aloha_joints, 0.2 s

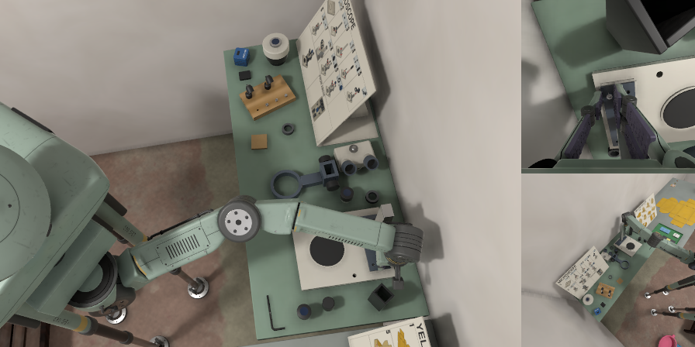R joints -59 106 117 47 65 85 77, 751 443 49, -6 7 -100, -86 -51 1, 18. Torso joints 599. Base. Camera 735 72 1295, -30 30 -90, 84 54 -10
[-1.031, 1.849, 2.034, 0.813, 1.135, 1.481, 1.341, 0.15, 0.599, 0.000, 0.000, 0.000]

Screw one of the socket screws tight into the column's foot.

[-1.027, 1.860, 2.065, 0.815, 1.108, 1.469, 0.889, 0.15, 0.599, 0.000, 0.000, 0.000]
